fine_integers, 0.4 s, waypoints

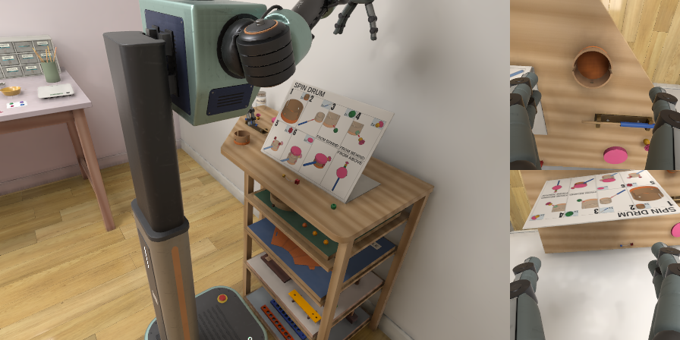R 623 4 1413, 0 0 -100, 0 100 0, 126, tips 0 -75 146, 12 74 147, -12 74 147. L 416 376 1027, 0 0 -100, -5 100 0, 126, tips 0 75 145, 12 -74 147, -12 -74 147. Base. Camera -299 -727 1544, 50 69 -52, 82 -57 3
62328,360,141271,-3,-31388,36,12610,0,-7488,14559,1151,7362,14674,-1151,7362,14674,41559,37650,102710,-714,31404,-17,12610,0,7513,14545,1151,-7408,14653,-1151,-7407,14654,0,0,0

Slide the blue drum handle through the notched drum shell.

62322,356,141275,-3,-31402,17,12610,0,-7487,14560,1151,7360,14675,-1151,7360,14675,41465,37412,101164,-577,31418,-32,10871,0,6281,14559,1151,-6168,14668,-1151,-6168,14669,0,0,0
